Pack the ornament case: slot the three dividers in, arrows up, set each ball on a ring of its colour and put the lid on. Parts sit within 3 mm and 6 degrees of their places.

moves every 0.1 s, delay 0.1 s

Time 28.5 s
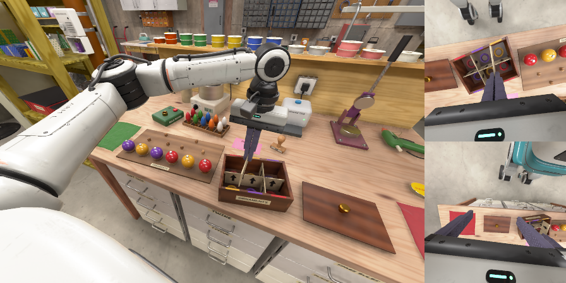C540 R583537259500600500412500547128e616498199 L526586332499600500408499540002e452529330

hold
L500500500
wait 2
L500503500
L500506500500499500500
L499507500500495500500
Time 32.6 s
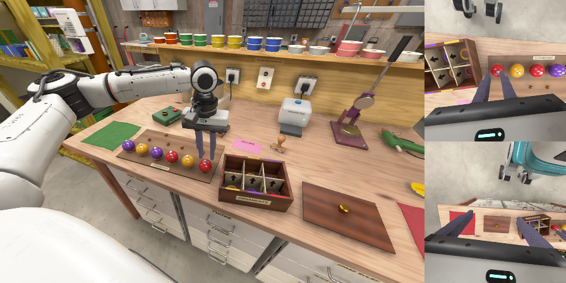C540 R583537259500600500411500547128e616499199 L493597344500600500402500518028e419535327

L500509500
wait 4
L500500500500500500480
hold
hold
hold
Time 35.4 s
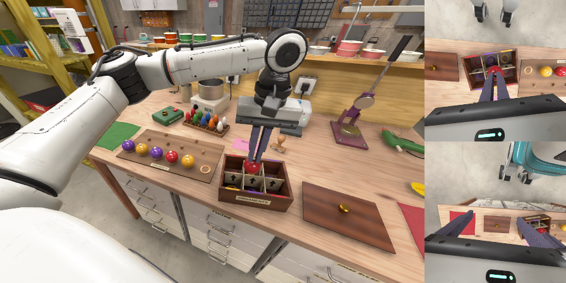C540 R583537259500600500412500547128e616499199 L531580324499600500402499518009e457525329

L533504483e531498490
L523507488
L513508494
L505506498
hold
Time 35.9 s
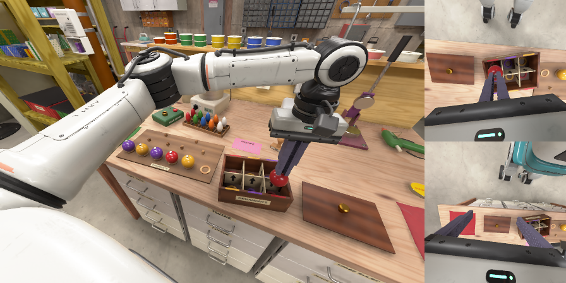C540 R583537259500600500412500547128e616499199 L546583316499600500402499518009e472525324

hold
hold
hold
L500516500
L500532500
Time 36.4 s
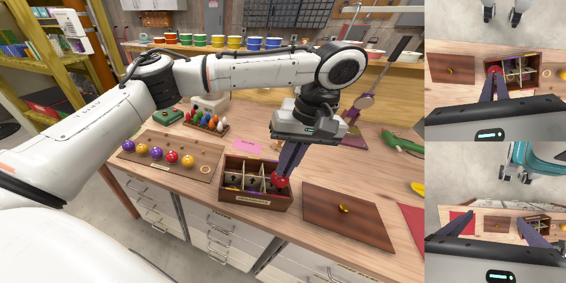C540 R583537259500600500412500547128e616499199 L546584316500600500402500518009e472525324

L500537500
L500532500
L500524499
L500516500
L500508500
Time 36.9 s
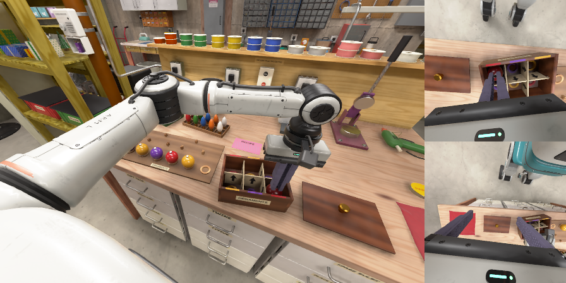C540 R583537259500600500412500547128e616499199 L546600315500600500402500518009e472534325

hold
hold
L500500500500500500504
hold
hold
hold
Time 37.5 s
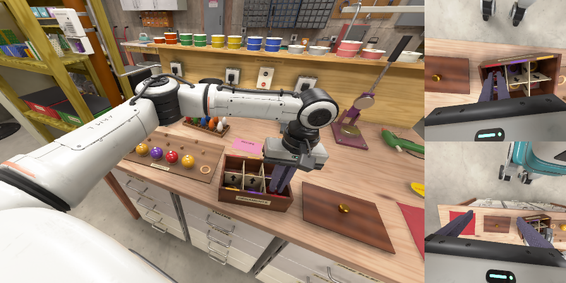C540 R583537259500600500412500547128e616499199 L546602316500600500402500518013e472535325

hold
hold
L496483502500500500515e495489501
L490468505e491481502
L475470512e475484507
L461482518e460493511
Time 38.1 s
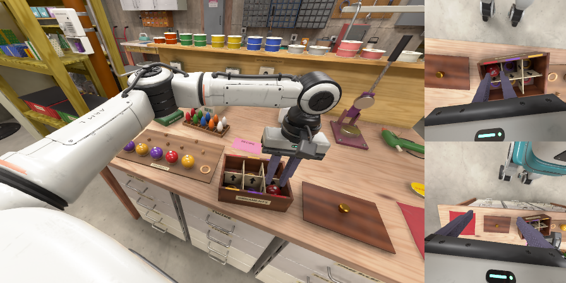C540 R583537259500600500412500547128e616499199 L543593317500600500402500518028e470531326

L453492523e452499511
L451497524e452501508
L451499523e452503505
L451500523e453501501
L451501524
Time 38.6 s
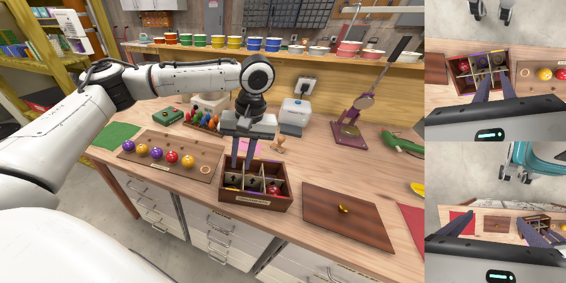C540 R583537259500600500411500547128e616499199 L517590329501600500402501518028e445530331

L451500524
L452501523
L452503523
L452506523
L453510522
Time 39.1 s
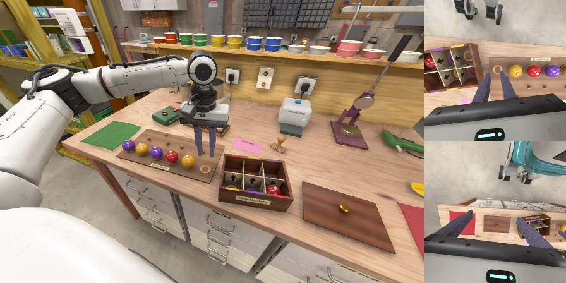C540 R583537259500600500412500547128e616499199 L491590342501600500402501518028e420532327

L462517518e472505488
L473522513
L485521508
L494517503
L499509501
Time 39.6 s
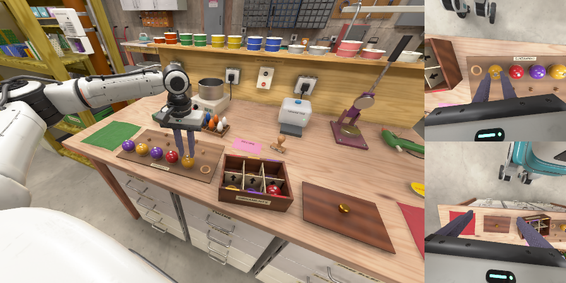C540 R583537259500600500412500547128e616499199 L475600349500600500402500518028e406536321

hold
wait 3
L501500500500500500480
hold
hold
hold
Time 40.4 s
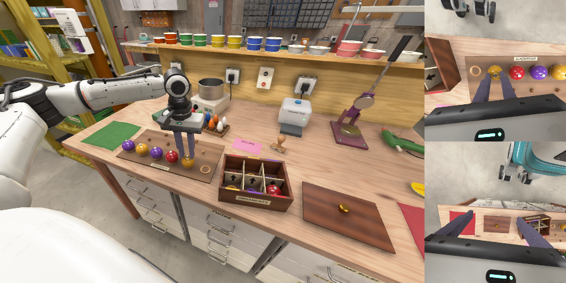C540 R583537259500600500412500547128e616499199 L475602350500600500402500518017e406537322

hold
hold
L500500500500500500497
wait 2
L501487499
L503472499
L512463497
L523461494
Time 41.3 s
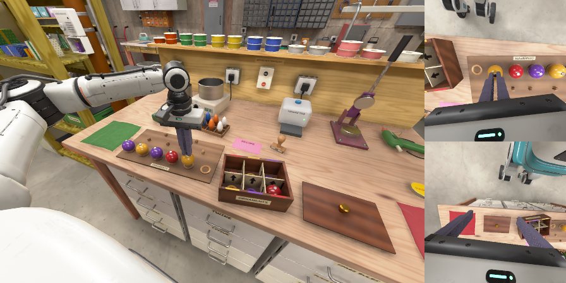C540 R583537259500600500412500547128e616499199 L476596349500600500402500518009e406535322

L535467491
L542477489e536484512
L546486488
L549492487
L550497486
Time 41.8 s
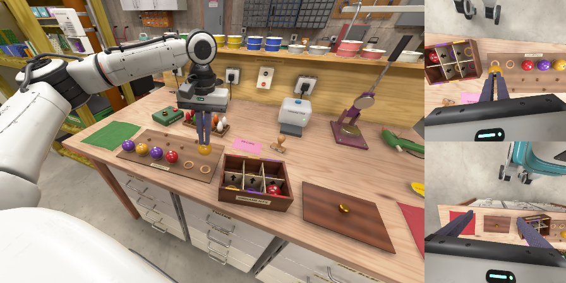C540 R583537259500600500412500547128e616499199 L495580345500600500402500518009e423527328

L550500487
L549500487
L548500488e543494498
L543502489
L535504491
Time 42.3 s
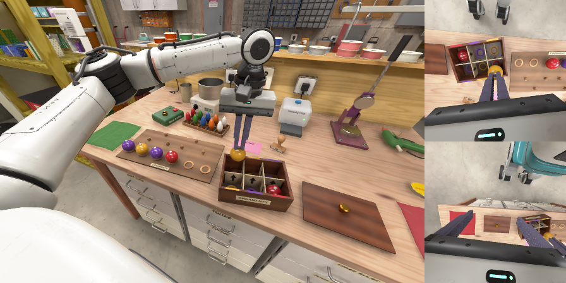C540 R583536259500600500412500547128e616498199 L522580337499600500402499518009e449525330

L523507494
L513509497
L506506499
hold
hold
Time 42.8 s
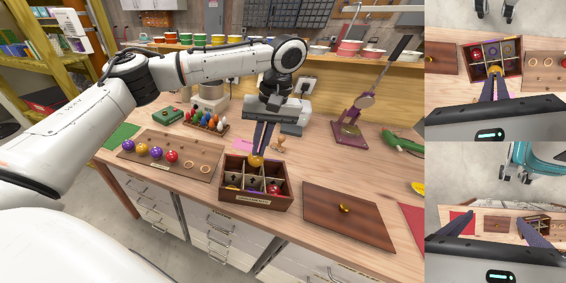C540 R583536259500600500411500547128e616498199 L533583334500600500402500518009e460526328

hold
hold
L500516500
L500532500
L500537500
L500533501
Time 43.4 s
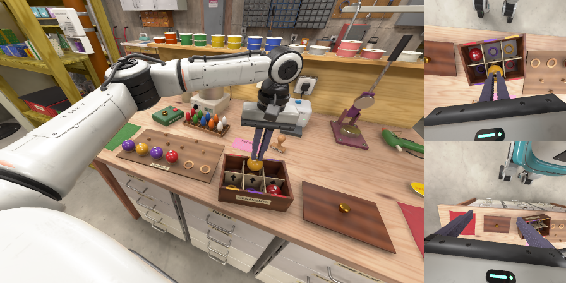C540 R583536259500600500412500547128e616498199 L534589334500600500402500518009e459529329

L499525500e498508501
L500515499e499503500
Re500498499 L500507500e500503500
L500502500
hold
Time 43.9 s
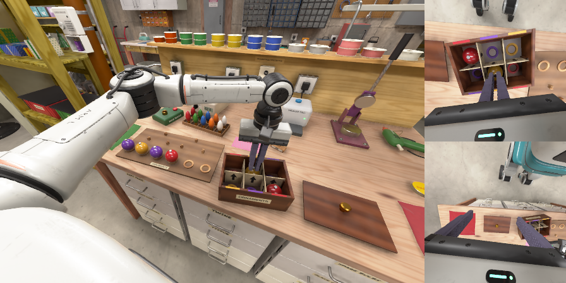C540 R583536259500600500411500547128e616498199 L533601334500600500402500518009e458534329

hold
L500500500500500500504
hold
hold
hold
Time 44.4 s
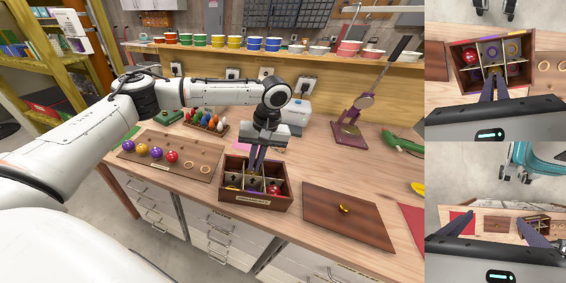C540 R583537259500600500412500547128e616498199 L533602334500600500402500518013e458535329

hold
hold
L497483501500500500515
L490468503
L474470507
L458482511
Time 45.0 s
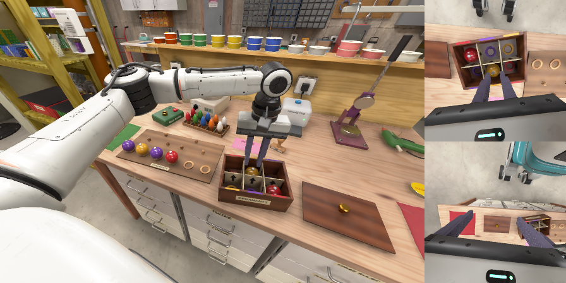C540 R583537259500600500412500547128e616498199 L530593335500600500402500518028e456532330

L450492514e452495502
L449498515
L449500514
L448500514
L448500514
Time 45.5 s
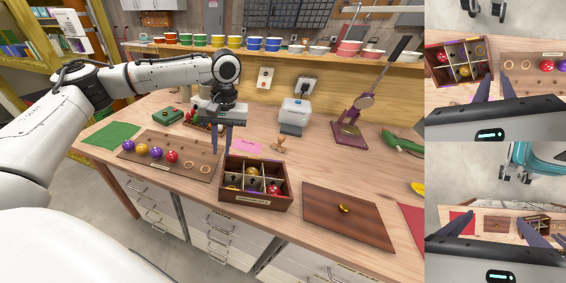C540 R583537259500600500412500547128e616498199 L503590343501600500402501518028e432530330

L448501514
L449501514
L449502514e461501483
L449506514
L452510513
